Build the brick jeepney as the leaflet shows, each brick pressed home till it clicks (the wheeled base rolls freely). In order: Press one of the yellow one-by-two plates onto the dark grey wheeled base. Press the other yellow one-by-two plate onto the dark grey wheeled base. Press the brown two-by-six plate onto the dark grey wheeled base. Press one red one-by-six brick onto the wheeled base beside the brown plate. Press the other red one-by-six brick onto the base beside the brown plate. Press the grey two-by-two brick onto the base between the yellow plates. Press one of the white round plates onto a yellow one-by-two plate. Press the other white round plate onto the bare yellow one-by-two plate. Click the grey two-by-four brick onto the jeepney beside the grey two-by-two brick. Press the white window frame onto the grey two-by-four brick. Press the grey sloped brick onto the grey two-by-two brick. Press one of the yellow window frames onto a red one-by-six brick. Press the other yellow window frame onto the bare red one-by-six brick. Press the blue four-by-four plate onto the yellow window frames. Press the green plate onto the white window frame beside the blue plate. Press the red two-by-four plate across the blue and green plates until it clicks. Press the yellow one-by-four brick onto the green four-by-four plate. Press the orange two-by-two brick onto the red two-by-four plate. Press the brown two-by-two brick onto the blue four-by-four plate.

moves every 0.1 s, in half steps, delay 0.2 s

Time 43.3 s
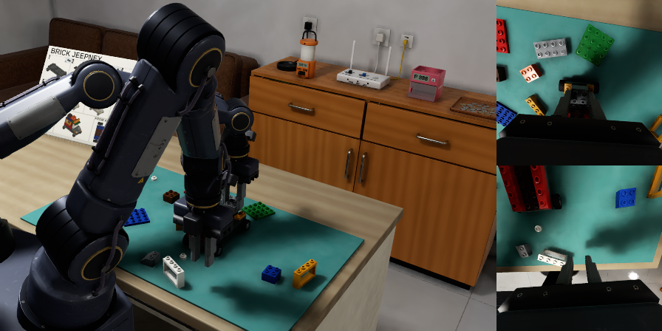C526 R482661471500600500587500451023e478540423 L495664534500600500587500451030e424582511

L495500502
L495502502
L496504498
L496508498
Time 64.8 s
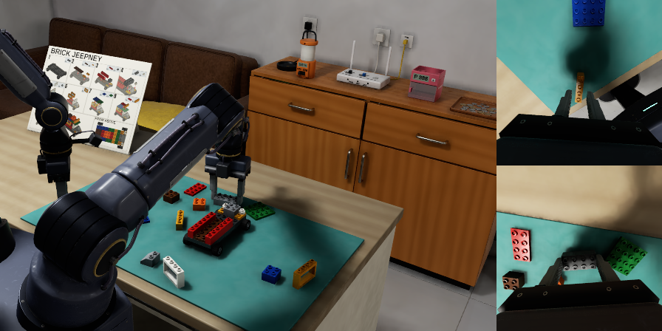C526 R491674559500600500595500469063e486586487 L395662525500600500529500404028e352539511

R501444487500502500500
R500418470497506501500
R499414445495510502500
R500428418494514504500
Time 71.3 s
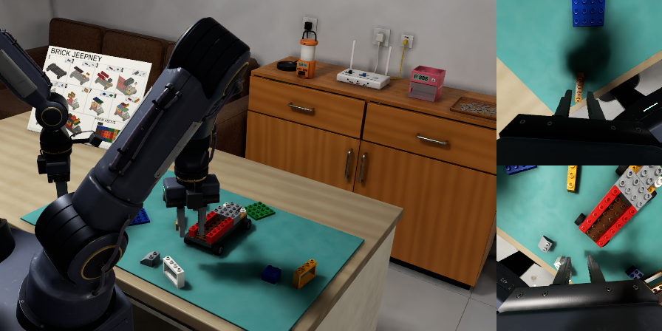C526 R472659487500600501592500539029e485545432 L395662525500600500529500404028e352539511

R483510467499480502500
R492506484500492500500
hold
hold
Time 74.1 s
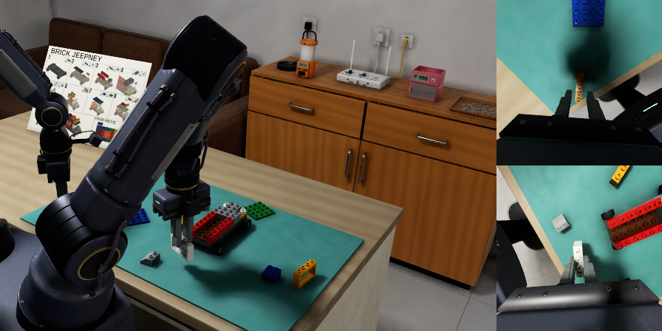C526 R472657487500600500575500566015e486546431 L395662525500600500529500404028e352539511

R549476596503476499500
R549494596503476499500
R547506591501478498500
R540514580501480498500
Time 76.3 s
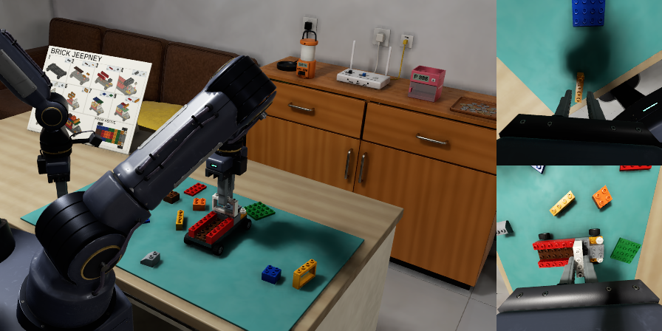C526 R491657526499600498549502587015e498565456 L395662525500600500529500404028e352539511

R497510497
R499516497
R498520499
hold
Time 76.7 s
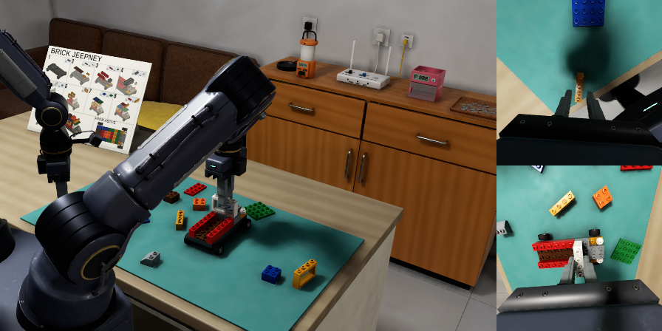C526 R491657526499600499548502587015e498565456 L395662525500600500529500404028e352539511

hold
R497506497499500502510
R497498497499500502508
R497496497
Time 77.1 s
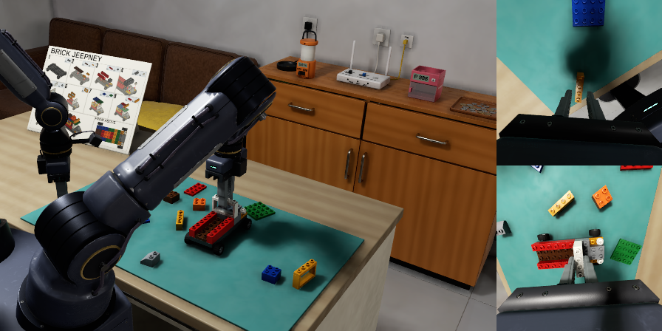C526 R491657526499600498548502587015e498565456 L395662525500600500529500404028e352539511

hold
hold
hold
hold
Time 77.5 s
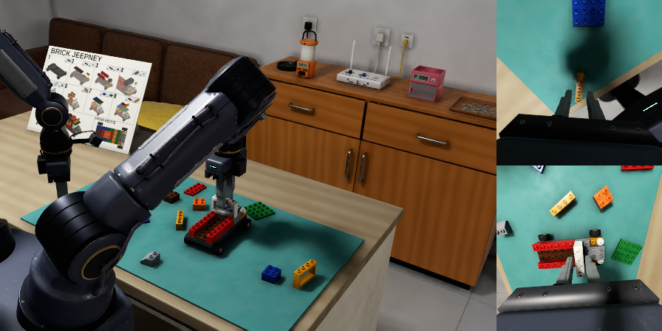C526 R491657526499600498548502587023e498565456 L395662525500600500529500404028e352539511

hold
R497482497
R494464493
R481458483
R465464470500498500521e490474472
R446478454501494498500e489470465
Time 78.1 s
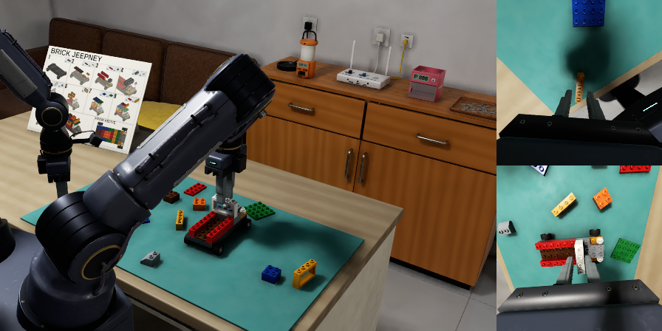C526 R490654525499600498548502587023e497563455 L395662525500600500529500404028e352539511

R430494438501492498500
R421512430502492501500
R412528424502492501500
R410540424500492500500
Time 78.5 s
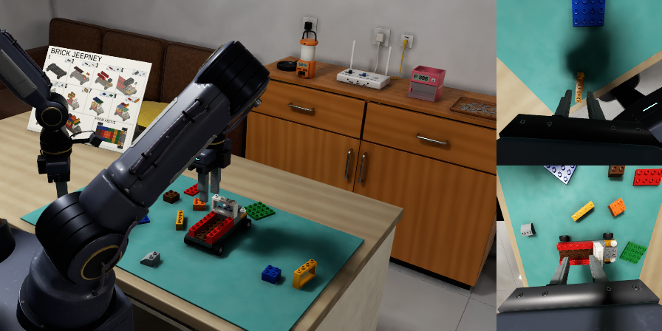C526 R478649514500600499545501589044e493555446 L395662525500600500529500404028e352539511

R413546427500494500500
R427548435500494500500
R440546447500494500500
R457540463
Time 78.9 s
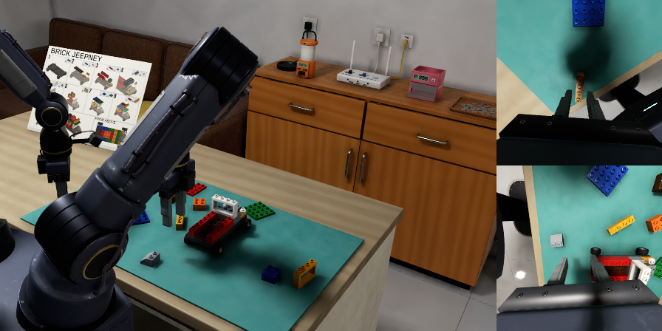C526 R460658499500600500540500592044e489551445 L395662525500600500529500404028e352539511

R472532478500498500500
R489518489
hold
hold
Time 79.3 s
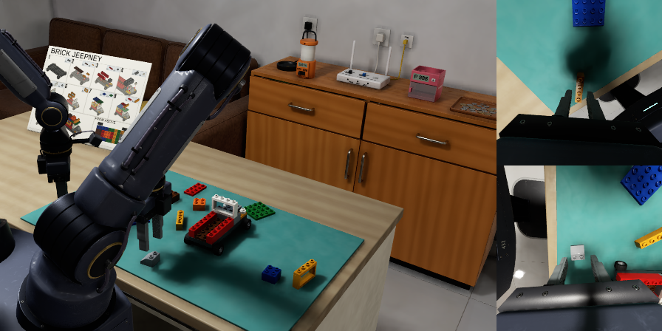C526 R452666492500600500538500593044e488552451 L395662525500600500529500404028e352539511

hold
R498498499
hold
hold
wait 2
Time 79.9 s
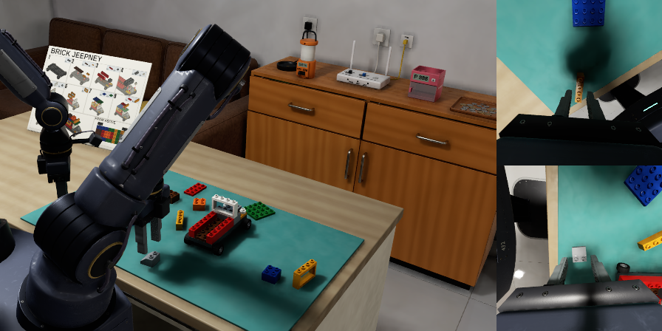C526 R452667492500600500538500593044e488552450 L395662525500600500529500404028e352539511

hold
hold
hold
R501500498
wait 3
R501522498
R501542498e514526534
R498540499e513526531
R499524497500500500460e505516519
R499510497500500500460e501506509
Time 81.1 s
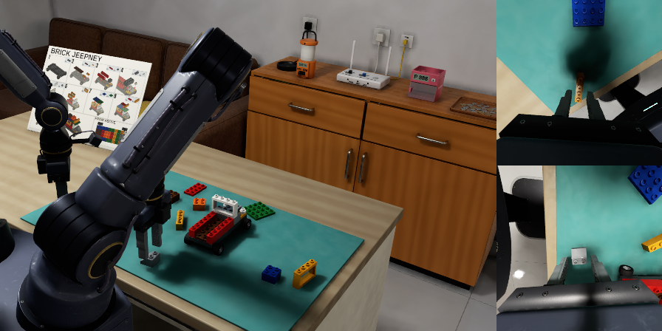C526 R452672492500600500538500593044e489556456 L395662525500600500529500404028e352539511

R498504499502500501460
hold
hold
R501498498500502500469
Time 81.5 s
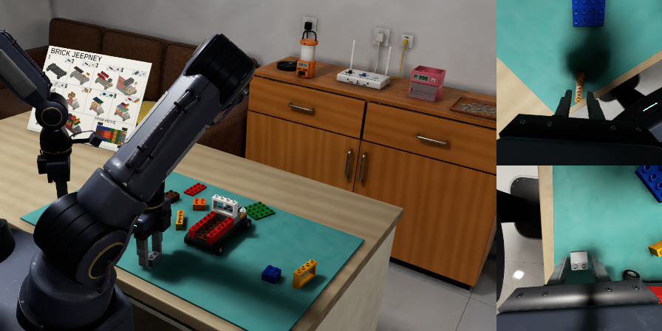C526 R452675492500600500538500593037e489557457 L395662525500600500529500404028e352539511

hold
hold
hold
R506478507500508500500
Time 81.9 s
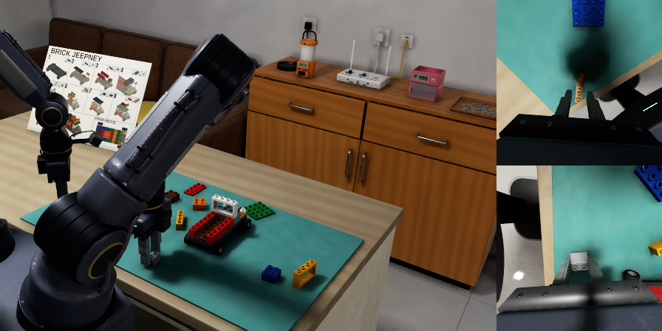C526 R452675492500600500538500592031e490557457 L395662525500600500529500404028e352539511

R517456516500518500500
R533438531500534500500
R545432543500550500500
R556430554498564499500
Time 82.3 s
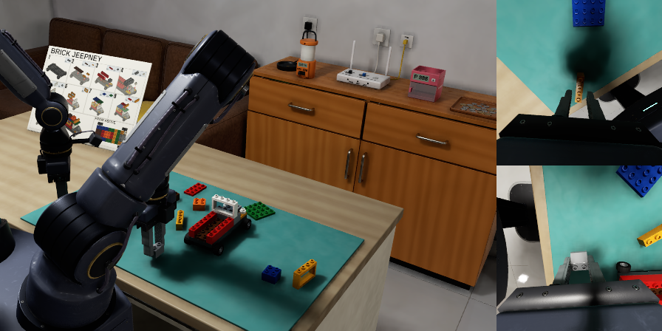C526 R455669494500600500547500588031e489555453 L395662525500600500529500404028e352539511

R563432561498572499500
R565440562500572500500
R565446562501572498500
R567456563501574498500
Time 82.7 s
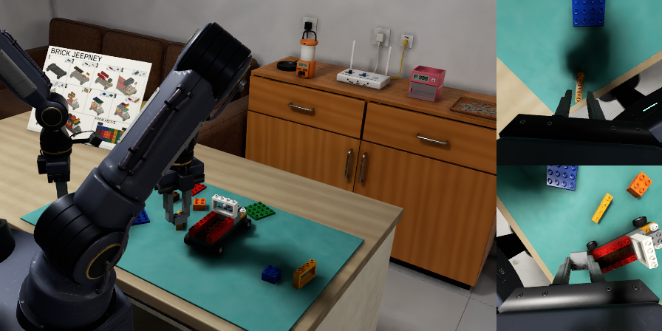C526 R469653508499600500586501551031e488550446 L395662525500600500529500404028e352539511

R565466562500572500500
R566478564500572500500
R565494562501572498500e509528545
R559512555501566498500
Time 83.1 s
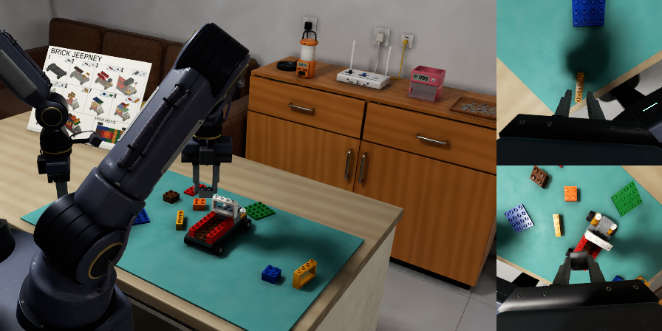C526 R484645522499600499600501498031e487553452 L395662525500600500529500404028e352539511

R554530548501558498500
R537550537501542498500
R521560522503526499500
R510550508503512499500
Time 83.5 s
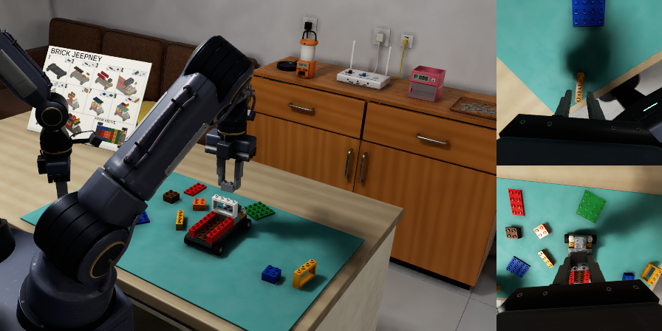C526 R495651533500600499590500457031e489560462 L395662525500600500529500404028e352539511

R503532499
R499516497
hold
hold
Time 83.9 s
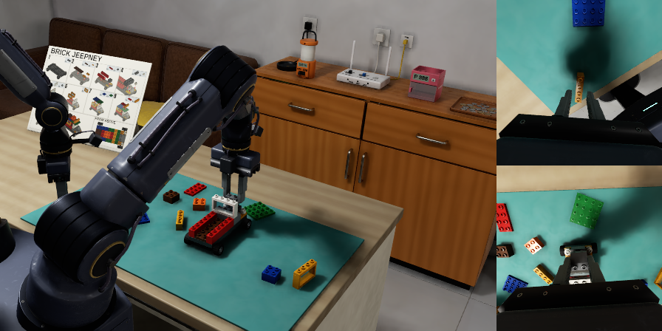C526 R496659534500600500588500452031e490564465 L395662525500600500529500404028e352539511

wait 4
R496506498
R496512498
R496510500
R496504500
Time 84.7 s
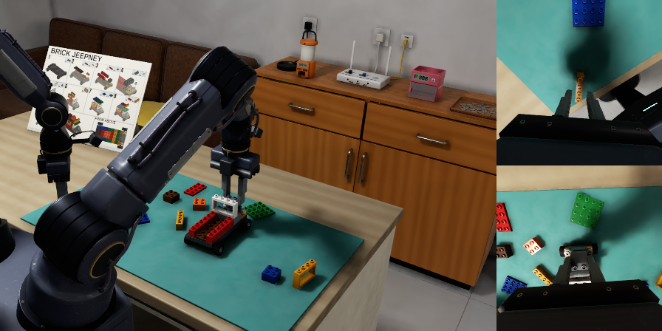C526 R496661534500600500588500452031e491564466 L395662525500600500529500404028e352539511

R496506500
R496510498
R496514498499500502500
R497520497
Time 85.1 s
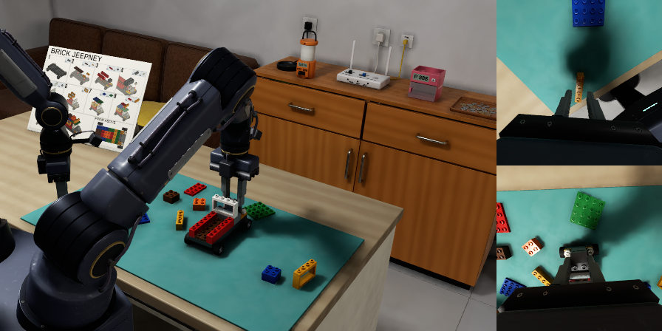C526 R496661535501600500588500452031e490564466 L395662525500600500529500404028e352539511

hold
hold
hold
hold
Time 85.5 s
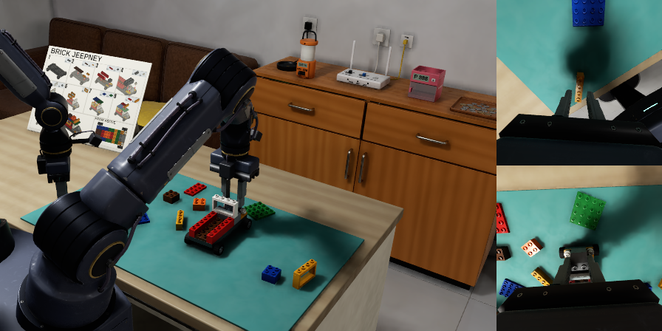C526 R496662535501600500587500451031e491565467 L394662525500600500529500404028e352539511

R497506497499500502510 L499524497
R495498496499500502509 L499546497
R496496498 L501540498
L499524497500502500472
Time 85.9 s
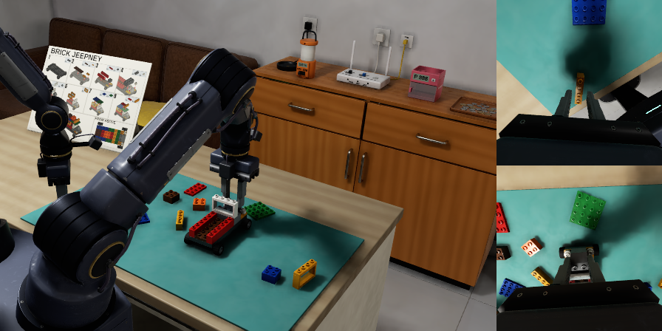C526 R496662535500600500587500451031e491565466 L394667525500600500529500404028e357540515

L499510497
hold
L500500500
hold
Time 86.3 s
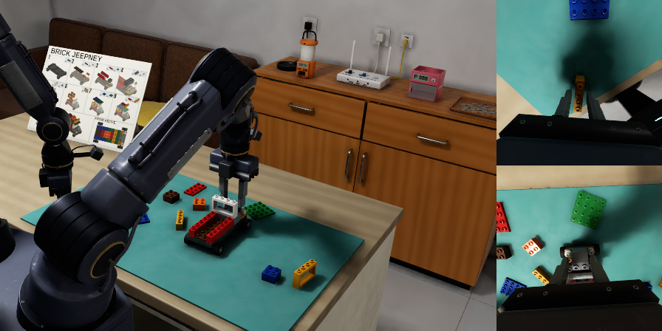C526 R495662535500600500587500452040e490565466 L395670525500600500528500404028e360542517

hold
hold
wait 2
R502474496 L510476498500496500500
R506450492 L521454496500492500500
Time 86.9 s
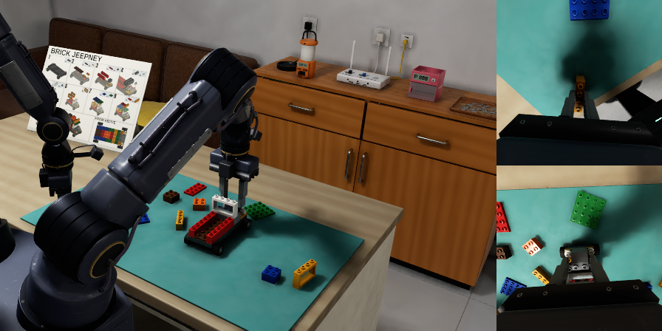C526 R495662535500600500587500451040e491565466 L395670525500600500528500404014e360542517

R514438478500502500500 L542448492500488500500
R525442461500504500489 L564452488500484500500
R545456439500506500500 L589456483500478500500
R557476420500508500500 L604462480500472500500
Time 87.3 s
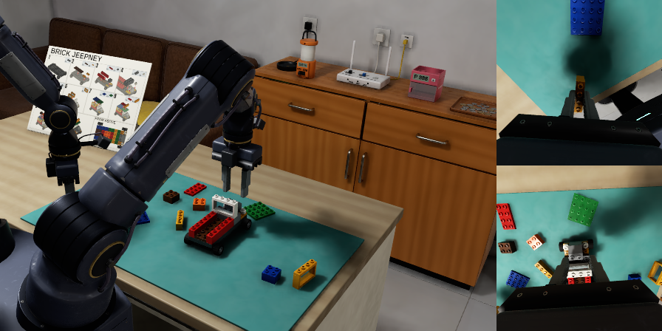C526 R498652532500600500587500451040e490561462 L401662524500600500535500406014e357539513

R566494410500508500500e520482432 L612470482500470500500
R570506404500510500500e519488434 L616476481500468500500
R571518402500510500500e516492440 L617482479501468498500
R569526401500510500500 L614486480499468497500
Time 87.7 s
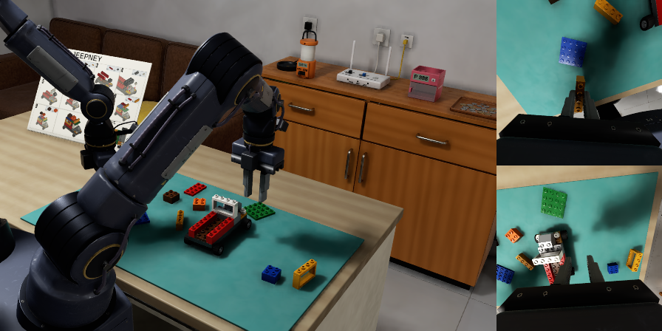C526 R513648512500600500583500445029e493554445 L427654520499600500556501417014e372540511

R569530403498510499500 L614488480499468497500
R566534408498510499500 L614494482501470498500
R557534420500508500500 L611498483501470498500
R548532431500508500500 L609504483501470498500
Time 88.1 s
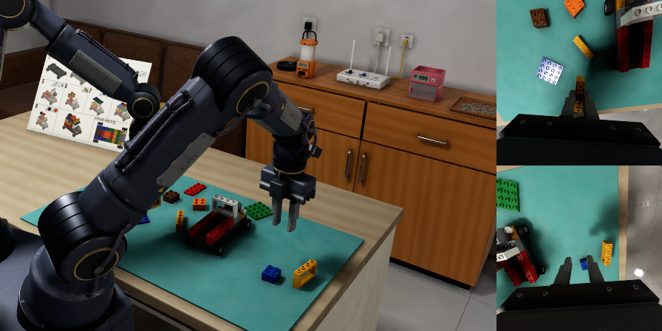C526 R528655492500600500579500439029e496553434 L453651516500600500574500433014e390546508

R533526453 L593508485501474498500
R518522473 L572512489501480498500
R505512487 L549512492501486498500
L528512496500492500500
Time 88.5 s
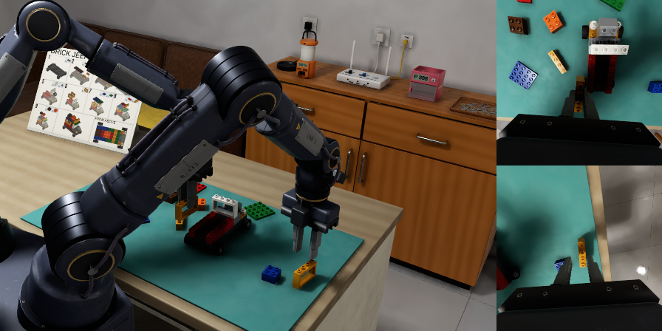C526 R536661481499600500577501436029e499555430 L473653513500600500586500448014e406555504

L512506498
hold
R498498499500502500500
hold
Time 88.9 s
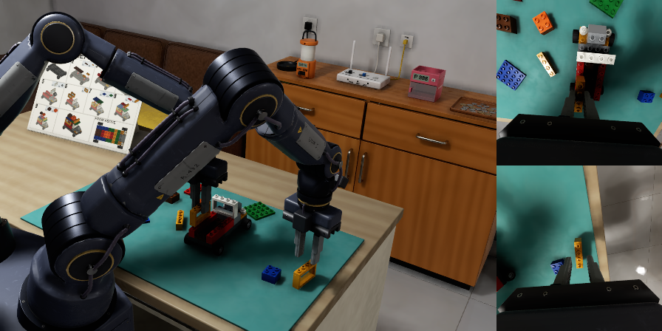C526 R536662480500600500577500436029e499556430 L478655513500600500587500451014e410558504

hold
hold
R496496500
L496498500
R496496500
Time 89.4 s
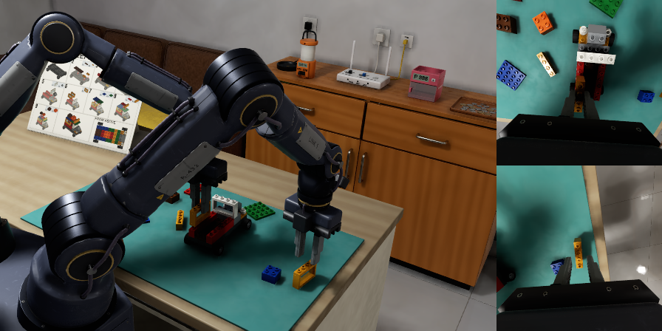C526 R536662480499600500576500435029e499556430 L477655513500600500587500451014e410557504

hold
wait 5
L496506498499500497500
L496512498497500497500
L494510500
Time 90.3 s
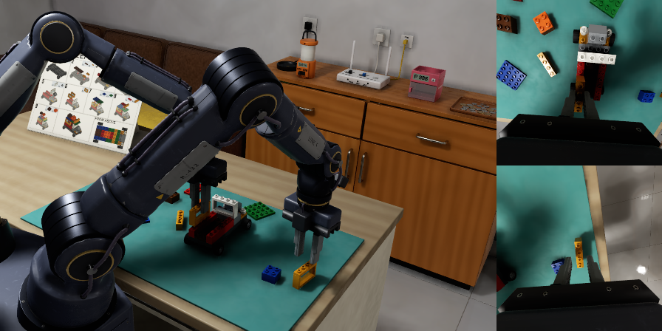C526 R536662480499600500576500435029e499555430 L477655513500600500587500451014e409557504

L493504501
L496506500
L496510500
L496516500
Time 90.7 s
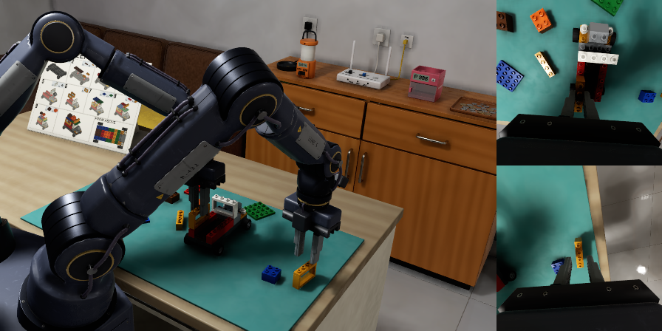C526 R536662480499600500576500435029e499555430 L477657513501600499587498451014e409557505

L496520500
L496516500
hold
hold
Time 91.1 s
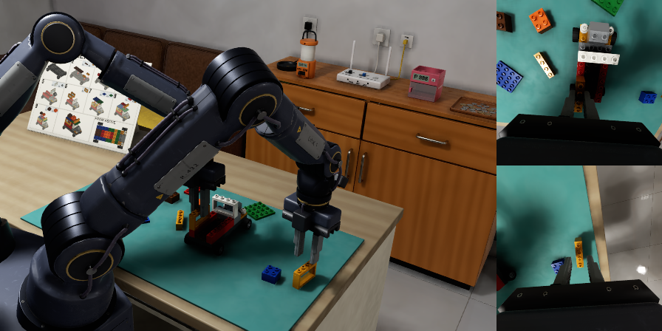C526 R536662480499600500576500436029e499556430 L477658513502600499587498451014e410558505

R497522501 L494506498500500500510
R497544501 L494498498500500500508
R498540499 L496496500
R498524499501500498471
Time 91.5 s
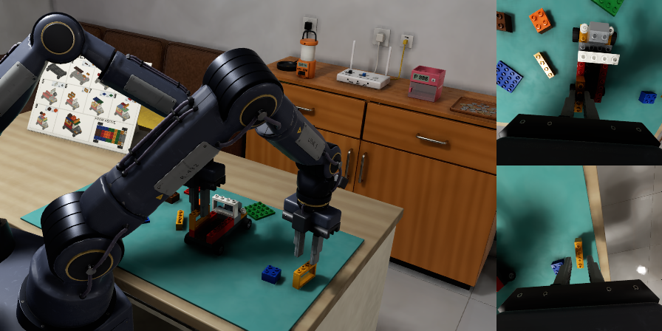C526 R536665480499600500576500435029e501558432 L477658513502600499587498451014e409558505

R496510498
hold
hold
hold
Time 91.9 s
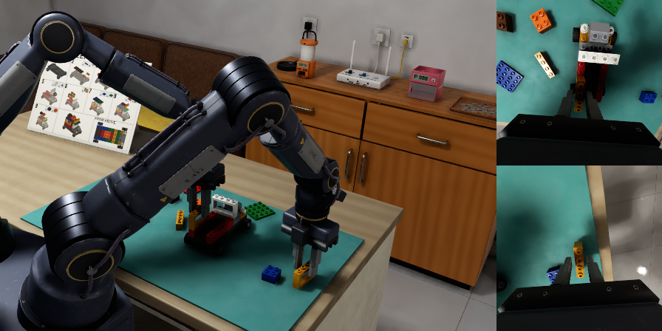C526 R536670480500600500576500435029e502559433 L477657513502600499587498451022e409558505

R498498499
hold
hold
hold
R496480500 L496478500
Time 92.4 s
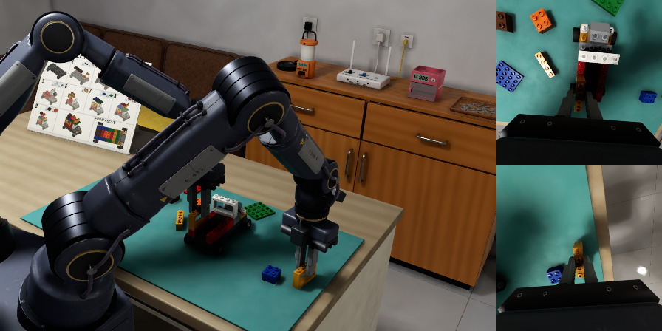C526 R536670480500600500576500435015e502559433 L477657513502600499587498451022e409558505

R490462504 L490460502500502500500
R473450513500498500500 L477456508500510500500
R456450523500496500500 L462464519502516501540
R433454537500492500500 L443476533502524501540e451478529
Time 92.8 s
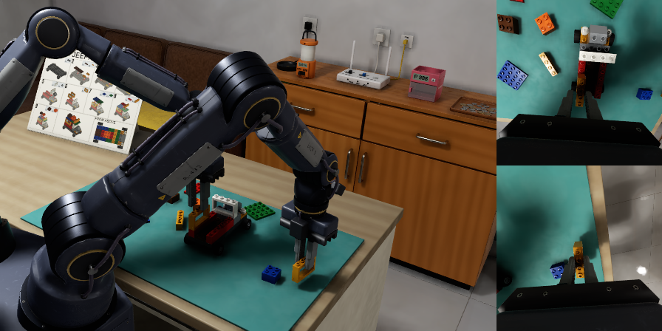C526 R534664482500600500577500436015e499556432 L475651514501600499586498449022e405554505

R413460548500490500500 L425490540500532500540e441478538
R400466554498488499500 L411512547500538500540
R394472558500488500500e479486519 L402532552502542501540
R394482558499488502500 L402550552502542501540
